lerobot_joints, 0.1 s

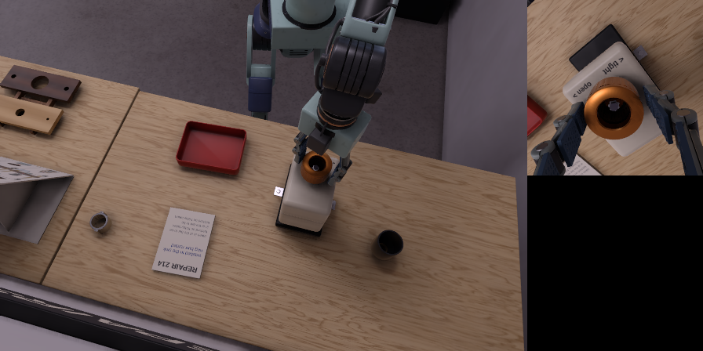R joints -24 29 -40 91 20 67 20, 541 -41 186, 0 0 -100, 64 77 0, 69. Torso joints 278. Base. Camera 854 -179 820, -42 4 -91, 4 100 3
{"j1.pos": -24.2, "j2.pos": 29.4, "j3.pos": -39.5, "j4.pos": 90.9, "j5.pos": 19.8, "j6.pos": 66.6, "j7.pos": 19.9, "grip.pos": 50, "t1.pos": 278.1, "forward.pos": 0.0, "left.pos": 0.0, "turn_left.pos": 0.0}

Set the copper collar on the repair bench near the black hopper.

{"j1.pos": -28.0, "j2.pos": 31.4, "j3.pos": -45.6, "j4.pos": 90.7, "j5.pos": 23.5, "j6.pos": 67.8, "j7.pos": 44.1, "grip.pos": 50, "t1.pos": 278.1, "forward.pos": 0.2, "left.pos": 0.2, "turn_left.pos": 0.0}
